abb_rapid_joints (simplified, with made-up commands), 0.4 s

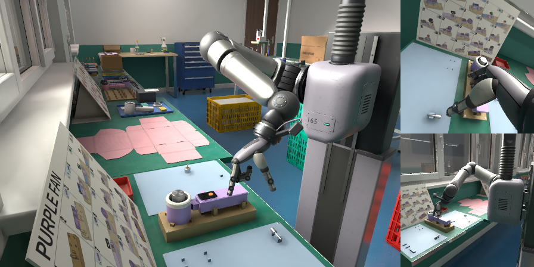R joints 117 24 64 122 68 75 -31, 450 31 118, 14 35 -93, 77 -62 -12, 58, tips 13 -9 104, 12 86 105, 5 37 62, -8 34 55. Torso joints 663. Base. Camera 878 379 448, -59 -73 -35, -78 63 1
MoveAbsJ [117.0,23.8,64.1,122.2,68.2,75.3,-30.7], v10, fine, tool0;
g_MoveTo 57.6;
Set_thumb [12.6,-8.8,103.7];
Set_index [12.3,85.8,104.8];
Set_middle [4.7,36.8,61.9];
Set_ring [-8.1,33.9,55.1];
Set_torso [663.2];
Set_base [0.0,0.0,0.0];

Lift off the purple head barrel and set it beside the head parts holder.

MoveAbsJ [115.8,23.2,64.4,110.8,80.0,80.9,-29.0], v150, fine, tool0;
g_MoveTo 57.3;
Set_thumb [12.6,-9.0,104.3];
Set_index [12.3,86.2,105.1];
Set_middle [4.7,36.9,62.0];
Set_ring [-8.1,33.9,55.2];
Set_base [0.1,0.0,0.0];
